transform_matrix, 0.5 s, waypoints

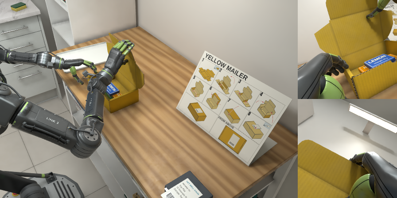R 605 -48 1106, 93 31 -18, 17 7 98, 76, tips 16 2 124, 22 95 125, 4 91 125, -13 91 122, -29 97 106. L 465 123 923, 39 -48 -79, -87 9 -48, 73, tips 16 -3 124, 21 -93 125, 4 -90 125, -13 -90 122, -27 -92 108. Base. Camera 78 -1022 1761, 42 64 -65, 83 -55 0
right matrix: -0.317 0.172 0.933 0.605 0.948 0.067 0.310 -0.048 -0.010 0.983 -0.184 1.106; gripper: 0.076; thumb: 0.016 0.002 0.124; index: 0.022 0.095 0.125; middle: 0.004 0.091 0.125; ring: -0.013 0.091 0.122; little: -0.029 0.097 0.106
left matrix: -0.300 -0.870 0.390 0.465 -0.874 0.086 -0.479 0.123 0.383 -0.485 -0.786 0.923; gripper: 0.073; thumb: 0.016 -0.003 0.124; index: 0.021 -0.093 0.125; middle: 0.004 -0.090 0.125; ring: -0.013 -0.090 0.122; little: -0.027 -0.092 0.108
base: 0.000 0.000 0.000

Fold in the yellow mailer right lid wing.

right matrix: -0.319 0.011 0.948 0.599 0.948 0.007 0.319 -0.050 -0.003 1.000 -0.013 1.074; gripper: 0.070; thumb: 0.015 0.002 0.124; index: 0.020 0.086 0.125; little: -0.027 0.090 0.109
left matrix: -0.275 -0.895 0.350 0.464 -0.881 0.088 -0.465 0.125 0.386 -0.436 -0.813 0.908; gripper: 0.058; thumb: 0.015 -0.003 0.124; index: 0.019 -0.062 0.122; middle: 0.004 -0.089 0.125
base: 0.000 -0.001 0.001
